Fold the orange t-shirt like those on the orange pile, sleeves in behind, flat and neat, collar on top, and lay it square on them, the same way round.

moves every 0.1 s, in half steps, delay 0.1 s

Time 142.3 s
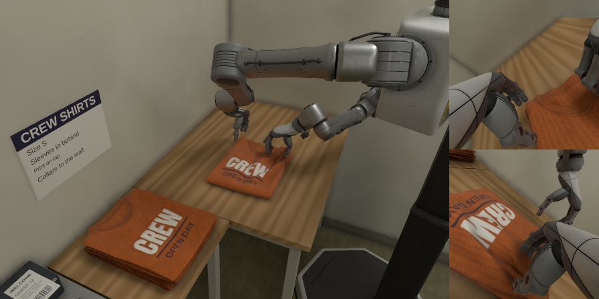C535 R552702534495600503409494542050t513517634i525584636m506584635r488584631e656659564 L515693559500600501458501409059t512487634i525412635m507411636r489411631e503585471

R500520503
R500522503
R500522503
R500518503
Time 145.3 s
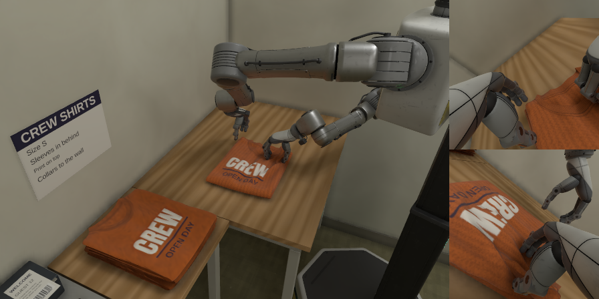C535 R552710535495600503409494542050t513518634i525584636m507584635r488584631e657660563 L515693559500600501458501409059t512487634i525412635m507411636r489411631e503585471

R503502500i499500500m500500501
R503502500
hold
R501504501
hold
Ri501500500m500500499
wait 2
R503504500
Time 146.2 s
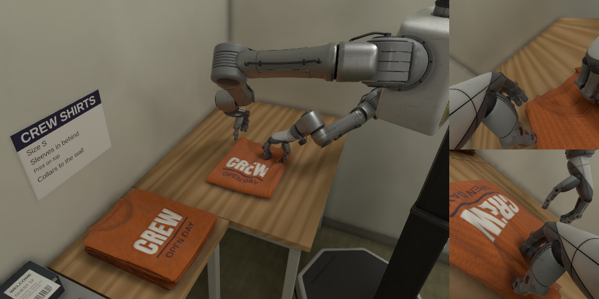C535 R552710535495600502409494542050t513518634i525584635m506584635r488584631e657660563 L515693559500600501458501409059t512487634i525412635m507411636r489411631e504585471

Ri500500499m499501500
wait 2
Rt500498499i500501500m500502500r500502500
R504504499t499494499i500505500m500506500r500506500
R506504497t498489499i500510500m500511500r500509500
R509502497t497484499i500514500m500514500r500510500
R509502497t497483499i500515500m500515500r500509500
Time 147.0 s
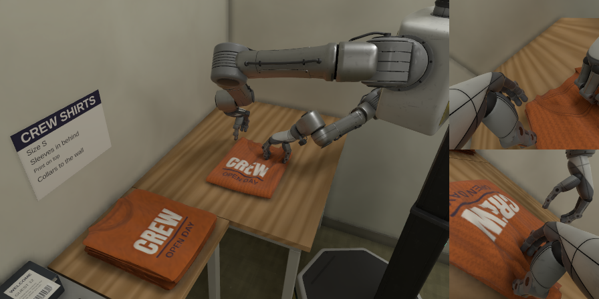C535 R552710535495600503409494542063t512512633i525591635m506592635r488591631e657660563 L515693559500600501458501409059t512487634i525412635m507411636r489411631e503585471

R509502497t498487500i500512500m501512500
R507502496t500499501
R507502496t501505501
R507502496i499500500m500500501
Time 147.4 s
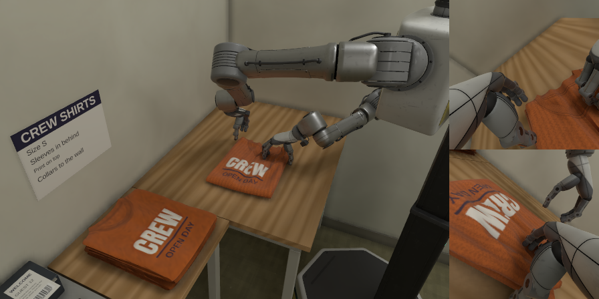C535 R553711534495600503409494542090t510497633i525604635m507605635r488598631e659661562 L515693559500600501458501409059t512487634i525412635m507411636r489411631e503585471

R509502497i499498500m500498500
R509502497i500496500m500496500
R506504497i500495500m500494500
Ri500495501m500494501
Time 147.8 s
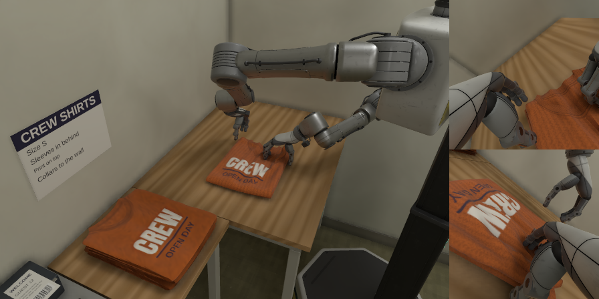C535 R554711534494600503409493542084t511503634i525603635m507604635r488599631e660661562 L515693559500600501458501409059t512487634i525412635m507411636r489411631e503585471

Ri500495501m500494501
Ri500495501m500494501
hold
Ri500496500m500495500
Ri500496500m500495500
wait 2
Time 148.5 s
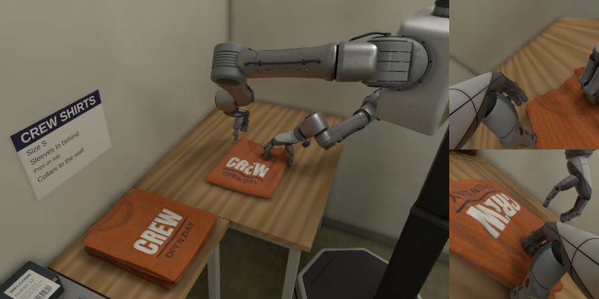C535 R554711534494600503409493542078t511503634i525598635m507598635r488599631e660661562 L515693559500600501458501409059t512487634i525412635m507411636r489411631e503585471

R504496499
R504486499
R504474499
R503462500
R501456501i500502500m500502500
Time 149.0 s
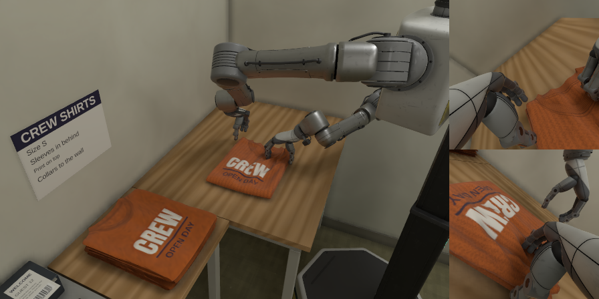C535 R555707534494600503409494542075t511503634i525596635m507595635r488599631e660661563 L515693559500600501458501409059t512487634i525412635m507411636r489411631e503585471

R504456507m500503500
R511458517e499486525
R516460529
R520468536
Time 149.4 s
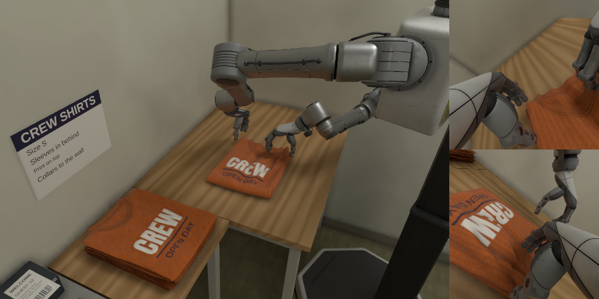C535 R556698536494600503409494542078t511504634i525598635m507598635r488599631e660658567 L515693559500600501458501409059t512487634i525412635m507411636r489411631e504585471

R520476536500502500500
R518482533500506497500
R516488529497508494500
R515488527497508494500
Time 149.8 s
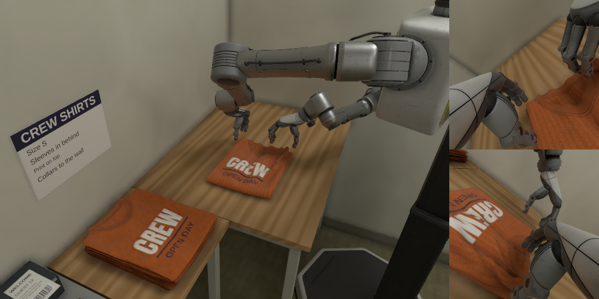C535 R560694544496600502410495544078t511504634i525598635m507598635r488599631e664657571 L515693559500600501458501409059t512487634i525412635m507411636r489411631e504585471

R515492527497508494500
R514492526499508496500
R512494521499506496500e503492514
R510496516500504497500e501492513
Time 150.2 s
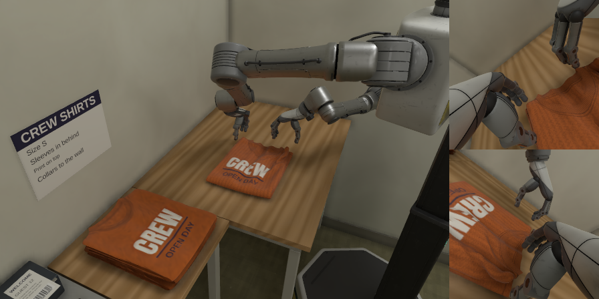C535 R563692549500600500413500549078t511504634i525598635m507598635r488599631e665656573 L515693559500600501458501409059t512487634i525412635m507411636r489411631e504585471

R507498510499504499500e500494508
Re500498503
hold
hold
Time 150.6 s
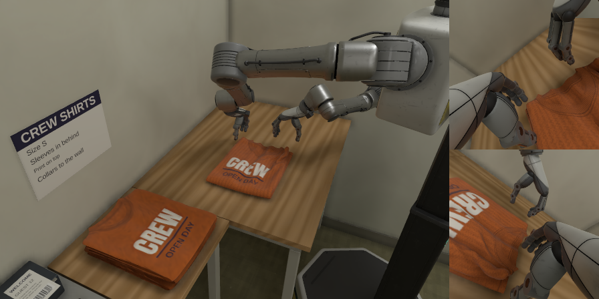C535 R563692551501600499414501551078t511504634i525598635m507598635r488599631e665655574 L515693559500600501458501409059t512487634i525412635m507411636r489411631e504584471

R503498497500498497500 L504502499
R504498493499498493500 L504506499
R505500487495496489500 L506512497
R505500485492494486500 L504516496
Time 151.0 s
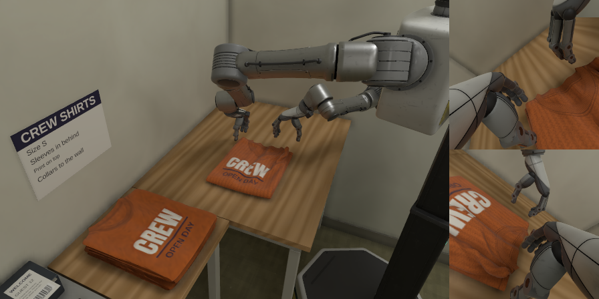C535 R564692550504600498414504550078t511504634i525598635m507598635r488599631e665655574 L515694559500600501458501409059t512487634i525412635m507411636r489411631e504585471

R505498485490494484500 L503518497
R505498485492494483500 L504520499
R506500486492492483500 L504522499
R506500489492492483500 L504520499
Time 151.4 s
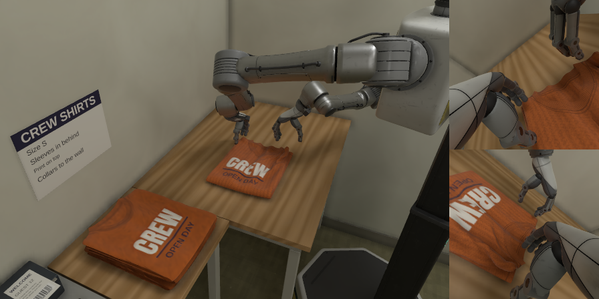C535 R565693547518598492413520544078t511504634i525598635m507598635r488599631e659654575 L515700559501600501458501409059t512487634i525412635m507411636r489411631e505591472

R503500492492494486500 L503520497499500501500
R502504493493496487500 L503520497
R503512494 L504520499
R504520496 L504522499
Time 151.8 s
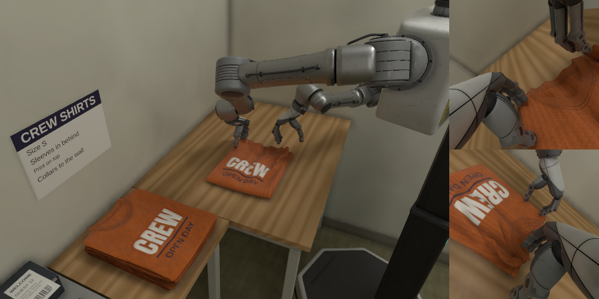C535 R566694545527596488413529540078t511504634i525598635m507598635r488599631e656653575 L515704559500600500458500409059t512487634i525412635m507411636r489411631e506595472

R506526497 L504520499
R504528499 L503518500
R504526499 L504514499
R501518499 L501508499
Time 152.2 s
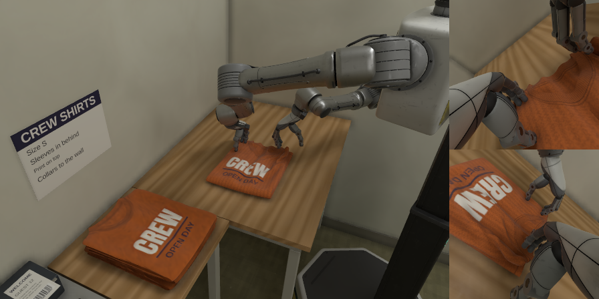C535 R567700545527596488413530540078t511504634i525598635m507598635r488599631e657654573 L515709559500600500458500409059t512487634i525412635m507411636r489411631e507600472

R501508499 L503504497t500500499
hold
hold
Lt500501500
Lm499500499
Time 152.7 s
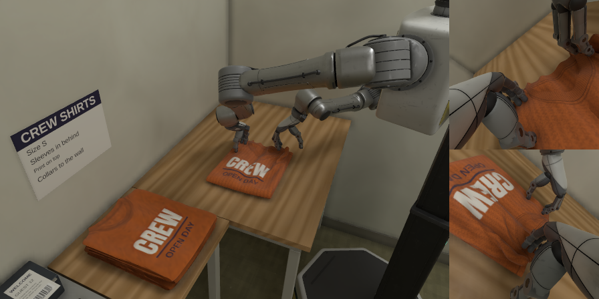C535 R567701545527596488413529540078t511504634i525598635m507598635r488599631e657654573 L515709559500600500458500409060t512487634i525412635m507411635r489411631e507600472

L503500500
hold
L503502497
hold
Lm500499501
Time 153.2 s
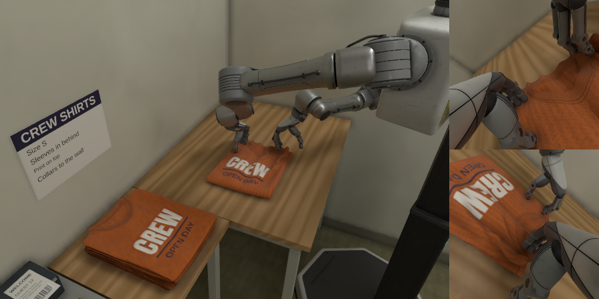C535 R567701545527596488413529540078t511504634i525598635m507598635r488599631e658654573 L515710559500600500458500409060t512487634i525412635m506411635r489411631e508601472

L503500500
L503502500i500499500
Lt500500501m501500501
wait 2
L503502497i501500500m500499500
hold
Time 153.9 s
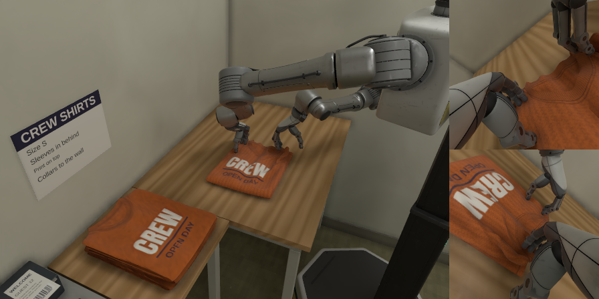C535 R567701545527596488413529540078t511504634i525598635m507598635r488599631e657654573 L515710559500600500458500409060t512487635i525411635m507411635r489411631e508601472

hold
Lt500500499
hold
hold
Li499500500
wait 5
Lt500500501
hold
Lm500499501
hold
hold
R501502499 Li501500501
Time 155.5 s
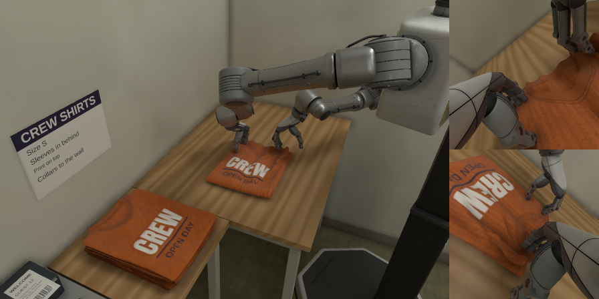C535 R567701545527596488413529540078t511504634i525598635m507598635r488599631e657654573 L515710559500600500458500409060t512487634i525411635m506411636r489411631e508601472

R501506499 Lm500499500
R501508499
R500510497
R502512496 Lt500500499i500500499
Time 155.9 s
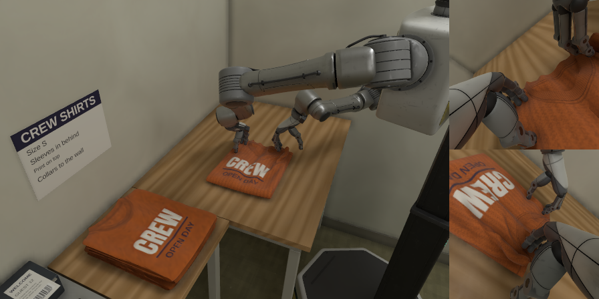C535 R566703544527596488413529540078t511504634i525598635m507598635r488599631e658655572 L515710559500600500458500409060t512487634i525411636m506411635r489411631e508601472

R503514497497500500500
R506512497
R510510496 Li499500500
R514508492e508500503
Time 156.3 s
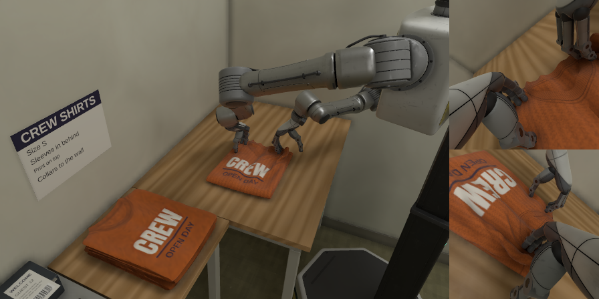C535 R567706544527595487413530540078t511504634i525598635m507598635r488599631e659656571 L515710559500600500458500409060t512487633i525411635m506411635r489411631e508601472

R517506492
R519502493
R519500493
R519500491 Lt500500501
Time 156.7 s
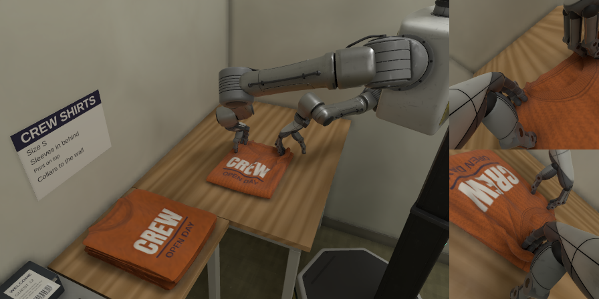C535 R571706542527596487413530540078t511504634i525599635m507598635r488599631e662656572 L515710559500600500458500409060t512487633i524411635m506411635r489411631e508601472

R519500491
R519500491
R519500491
R520502492i500497500 Li501500500
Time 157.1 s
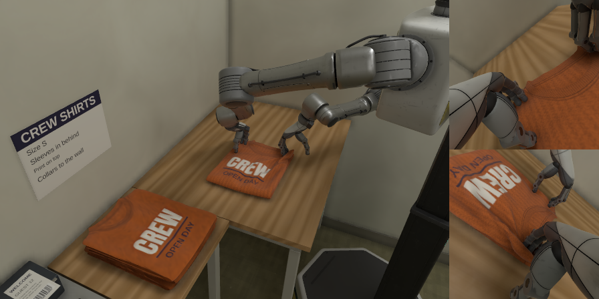C535 R574706540527596487413529540079t511504634i525600635m507598635r488599631e665657571 L515710559500600500458500409060t512487634i524411635m506411635r489411631e508601472

R520502492
R517500492i500495501
R516500493
R514502495i500493501
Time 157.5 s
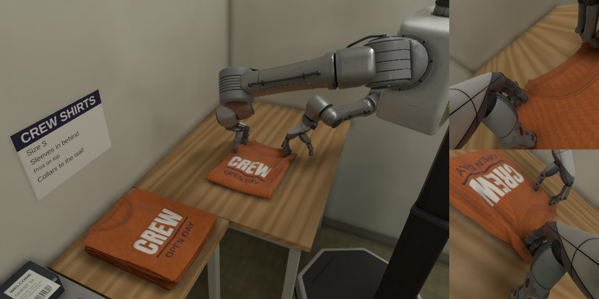C535 R577706539526596487413529540080t511504634i525602635m507598635r488599631e667658570 L515710559500600500458500409059t512487634i525411635m506411635r489411631e508601472

R510502496i500492501 Li499500500
R506500497i500491501
Ri500490501 Lt500501500
hold
Ri500490500 Lt500501499
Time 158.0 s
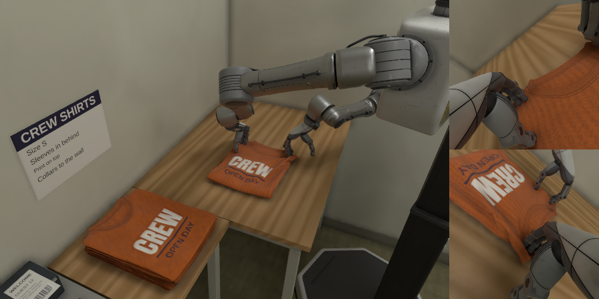C535 R578706539526596487413529540079t511504634i525599635m507598635r488598631e668658570 L515710559500600500458500409059t512487634i525411635m507411635r489411631e508601472

Ri500489500
hold
Lt500502500
Li500501500
Ri499492501
hold
Rr501501500 Lt500502501
L501500499
Ri499491500
hold
L501502499i500499500
Ri499492500
hold
Rr499501500
Ri500493500
Lm499499501
Ri500493501
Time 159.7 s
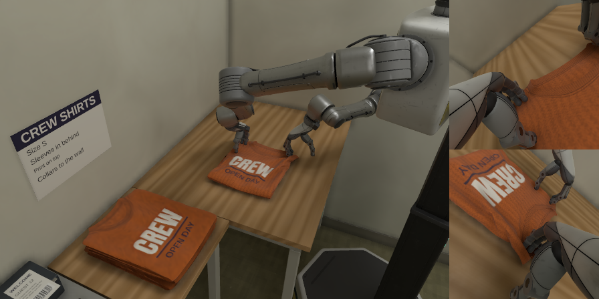C535 R578707539526596487413529540078t511504634i525598635m507598635r488599631e668658570 L515710559500600500458500409059t512487634i525411635m506411635r489411631e508601472

R504500499
hold
R504498499
R503496497 Lm500498501
R503492497500498497500r501500500 Lt500502499
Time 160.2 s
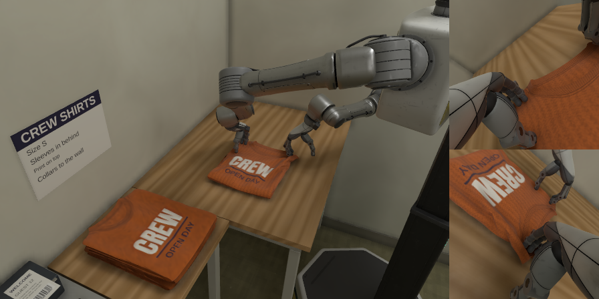C535 R579706538526596487413529540078t511504634i525598636m507598635r488599631e668658570 L515710559500600500458500409059t512487634i525411635m506411636r489411631e508601472

R501490499
R501488499 Lm500498500
R500486500i499494500
R499480501i500500499r499500500
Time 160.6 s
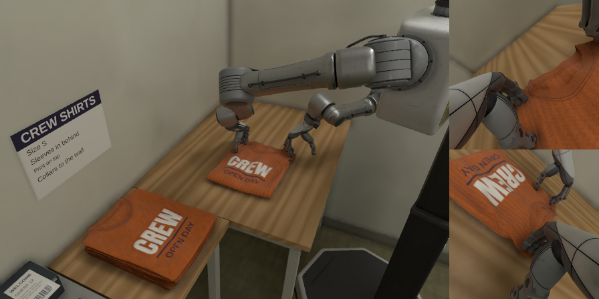C535 R579704538528595488413530539075t511504634i524591636m507598635r489599631e668657571 L515710559500600500458500409060t512488633i525411635m506411635r489411631e508601472

R497476503i500506499 Lt500501501
R496476501
R496474501i500504500
R494472503e484490512
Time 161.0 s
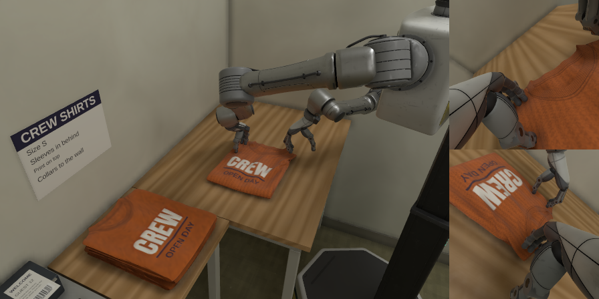C535 R578699539528595488413530539077t511504634i524597635m507598635r488599631e666657572 L515710559500600500458500409060t512487634i525411635m506411635r489411631e508601472

R491470505
R493470507
R493474504
R494480503
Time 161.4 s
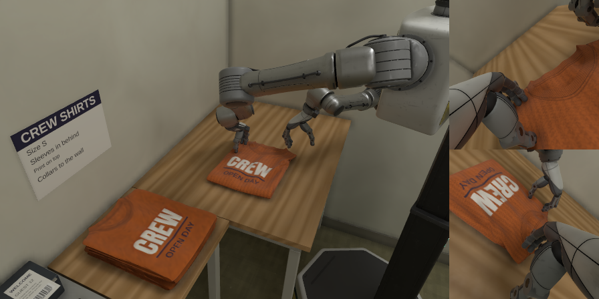C535 R576693540528595488413530539078t511504634i524598635m507598635r488599631e663655574 L515710559500600500458500409060t512487634i525411635m506411635r489411631e508601472

R497488503 Li500501500
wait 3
Li501500500
R501500499
hold
hold
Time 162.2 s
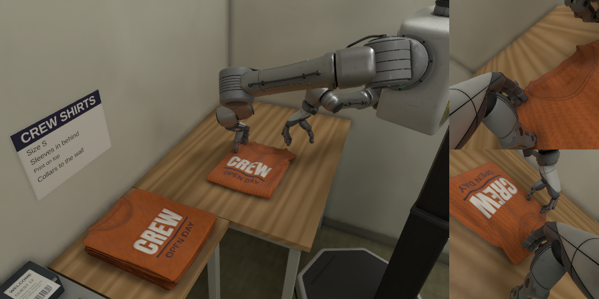C535 R575692540528595488413530539078t511504634i524598635m507598635r488599631e662655574 L515710559500600500458500409060t512487634i525411635m506411635r489411631e508601472

hold
Re489478529
R500500497e476450565 Li499500500
Re466428583
Re459418581
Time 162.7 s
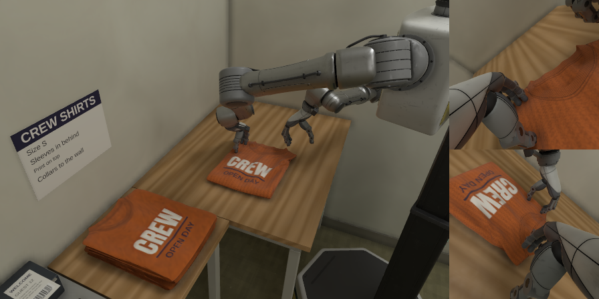C535 R575692540528595488413530539078t511504634i524598635m507598635r488599631e658646585 L515710559500600500458500409060t512487634i525411635m506411635r489411631e508601472

Re454412574
Re452410565
Re446406557
Re442404547
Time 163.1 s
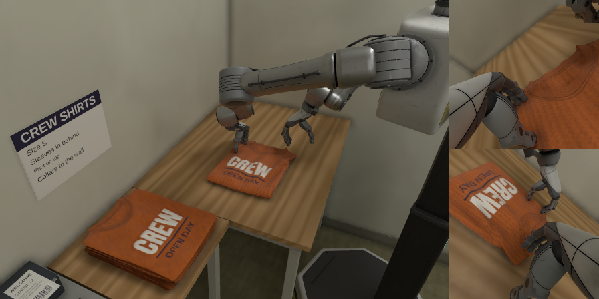C535 R575692540527595488413530539078t511504634i524598635m507598635r488599631e647627598 L515710559500600500458500409060t512487634i525411635m506411635r489411631e508601472

Re441404537
Re437402527
Re435400518
R500496500500502500500t501504500i500497500m500497500r500497500e445418509
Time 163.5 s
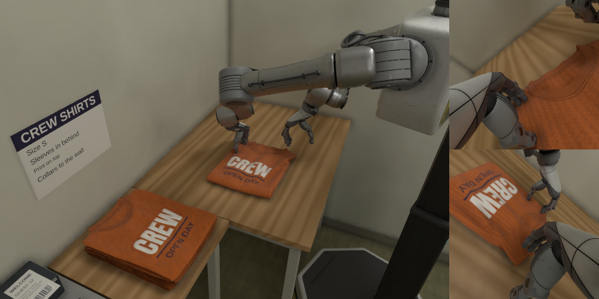C535 R575692540527595488413530539078t511504634i524598635m507598635r488599631e634607604 L515710559500600500458500409060t512487634i525411635m506411635r489411631e508601472

R500498500501504501500t501506500i500495500m500495500r500495500e469456502
R499498499501508501500t501506500i500495500m500495500r500495500
R497498497501512501500t501505500i500495500m500495500r500495500
R496500498503516503500i500498500m500499500r500495500
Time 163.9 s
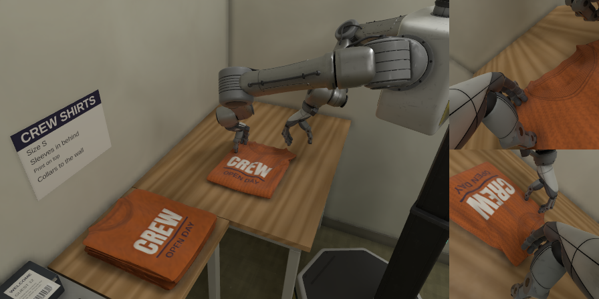C535 R575692540526596487415529545066t512510634i524592635m506592635r488593631e630603604 L515710559500600500458500409060t512487634i525411635m506411635r489411631e508601472

R496500498504520504500t501514500i500492500m500496500 Li501500500
R493500498506524506500t500502500i500498500m500498500r500499500
R492500497506526506500t500509500i500494500m500496500r500499500
R492500494507528504500t499495500i500502500m500499500 Lt500501499
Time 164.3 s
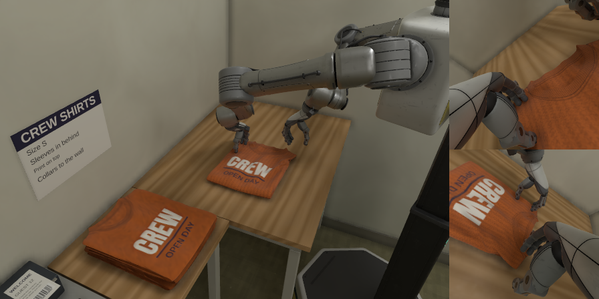C535 R573692540520597486423524559055t513517634i524587635m506589636r488590631e630608601 L515710559500600500458500409060t512487634i525411635m506411635r489411631e508601472

R490500496508530506500e483522480
R493502496507530507500e485524478
R492504497507530507500e489526480 Li499500500
R493502496506530506500e484520477 Lt500501501m500499501
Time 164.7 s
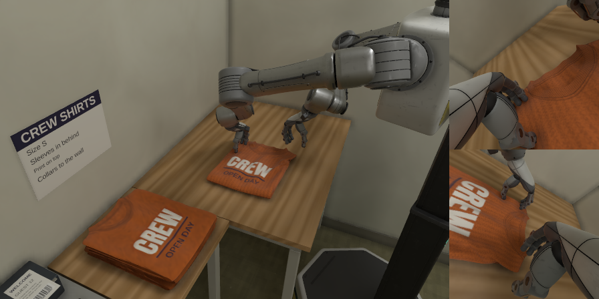C535 R570693539513598487437518576059t513513634i524589635m506589636r488589631e627613597 L515710559500600500458500409060t512487633i525411635m506411635r489411631e508601472

R492502497507530504500e478512477
R492504497508530506500e479516475
R492504497507528507500e485522476
R493502496506528506500
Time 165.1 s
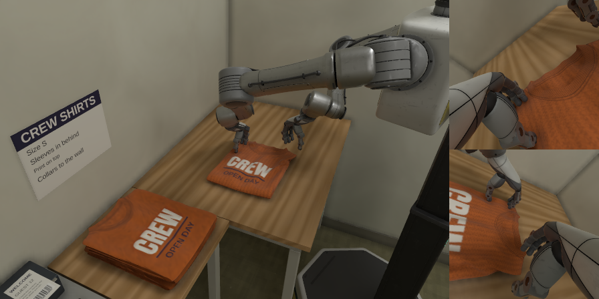C535 R568694539506599490455512589059t512513634i524589635m506589636r488589631e623617592 L515710559500600500458500409060t512487634i525411635m507411636r489411631e508601472

R493502496507530504500 Lm500498500
R493504496507530504500
R490506496506528503500
R489506497506528500500
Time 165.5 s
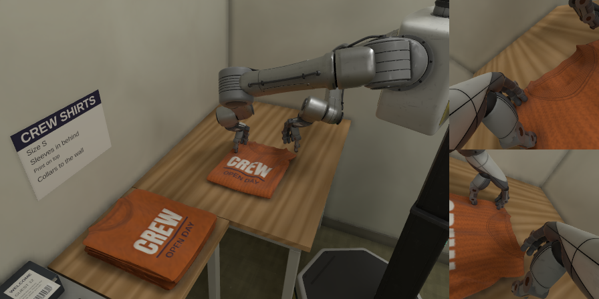C535 R566695538501600493475507597059t512513634i524589635m506589636r488589631e621623586 L515710559500600500458500409060t512487634i525411635m507411635r489411631e508601472

R490508496504528499500e485518470
R492508497504528502500e485516470
R492510497504528502500 Lt500501500i501500500
R492512497506528500500
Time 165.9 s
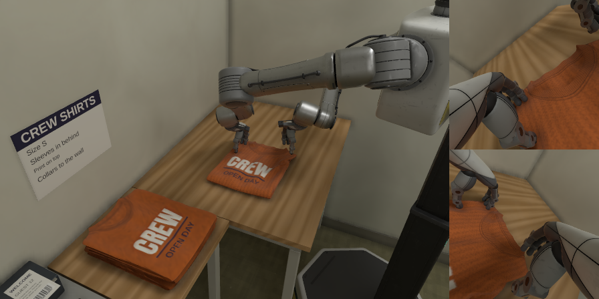C535 R563697537500600496496504600059t512513634i524589635m506589636r488589631e619627579 L515710559500600500458500409060t512487634i525411635m507411635r489411631e508601472

R493514498506530500500
R494516497504528502500
R497516497503522500500
R500520500503516500500 Lt500501500
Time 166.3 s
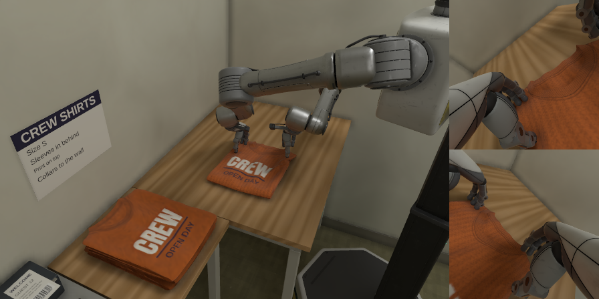C535 R562700537500600499516501599059t512513634i524589635m506589636r488589631e618633573 L515710559500600500458500409060t512487634i525411635m507411635r489411631e508601472

R499524499501510501500 Li499500500
R500524500 Lm500499500
R500520500500502500500e496502493
R503516500e496500496
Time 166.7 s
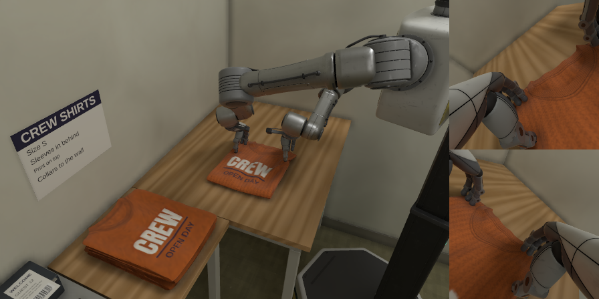C535 R561705537500600500521500598059t512513634i524589635m506589636r488589631e618635570 L515710559500600500458500409060t512487634i525411635m507411635r489411631e508601472

Li500501501m500499501
hold
hold
hold
R499504501 Li500500499
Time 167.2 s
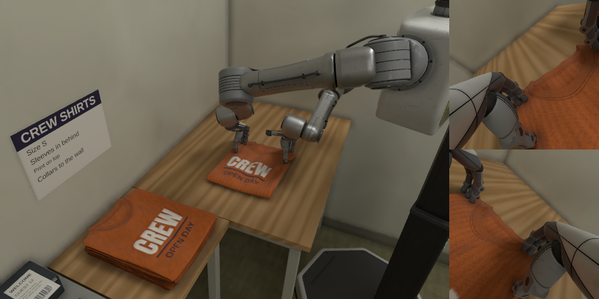C535 R561706537500600500521500598059t512513634i524589635m506589636r488589631e618635570 L515710559500600500458500409059t512487634i525412636m507411635r489411631e508601472

R496510504
R496514504
R496514504 Lm500499501
hold
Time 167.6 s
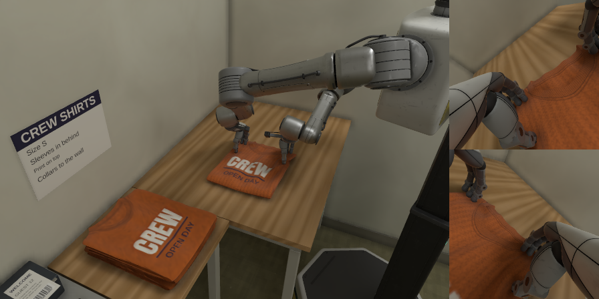C535 R560709538500600500521500598059t512513634i524589635m506589635r488589631e617635568 L515710559500600500458500409060t512487634i525411635m507411635r489411631e508601472

hold
Lm499499500
Lt500502500
Rt500499500m500501500
R503502500
hold
R501502499 Lm500499500
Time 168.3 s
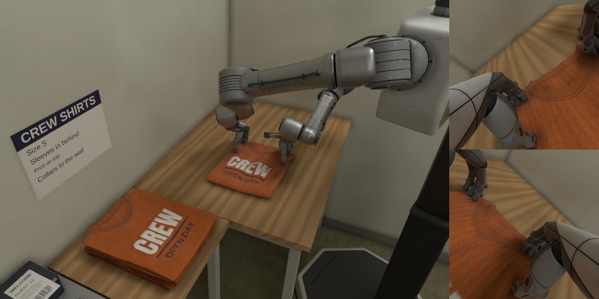C535 R560710538500600500521500598060t512513634i524589635m506589635r488589631e617636568 L515710559500600500458500409060t512487634i525411635m506411635r489411631e508601472

R500502500
R501504501i501500500 L501504499i501500500
hold
hold
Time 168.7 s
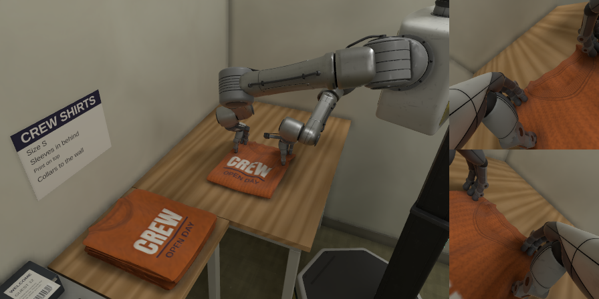C535 R560710538500600500521500598060t512513634i525589635m506589635r488589631e617636568 L515710559500600500458500409060t512487634i525411635m506411635r489411631e508602472

R501504499m500501500
hold
hold
R501504501t500500501 Li499500500m500499501
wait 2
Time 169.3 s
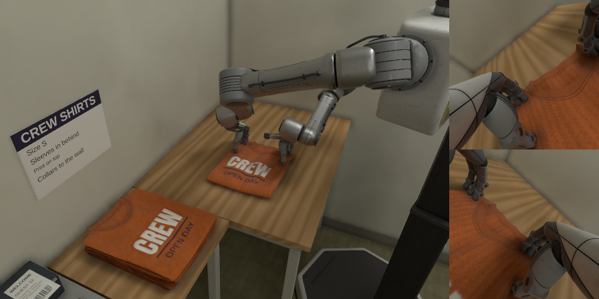C535 R560710538500600500521500598060t512513634i525589635m506589635r488589631e617636568 L515710559500600500458500409060t512487634i525411635m506411635r489411631e508602472

Lt500501501
hold
Ri500501500
Rt500500499
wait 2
Rt500501500i500498500m500499501r500498500 Lt500501499i500502500m500502500r500502500
R500504497t501505500i500495500m500496500r500495500 L502502496t501497499i500505500m500505500r500505500
